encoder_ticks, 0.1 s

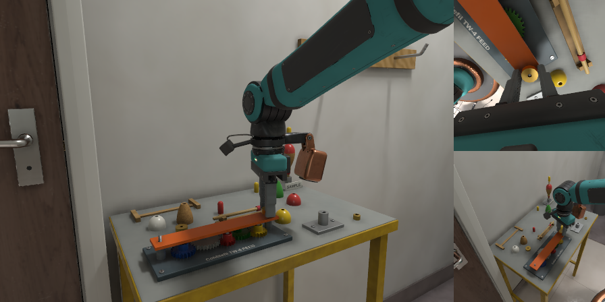R joints -28 -5 116 0 69 106, 522 243 58, 0 0 -100, 98 21 0, 30. Camera -78 287 289, 98 7 -17, 6 -100 -2
1731,1989,3368,2046,2834,3255,30

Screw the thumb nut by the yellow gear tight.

1731,1989,3368,2046,2835,3255,0
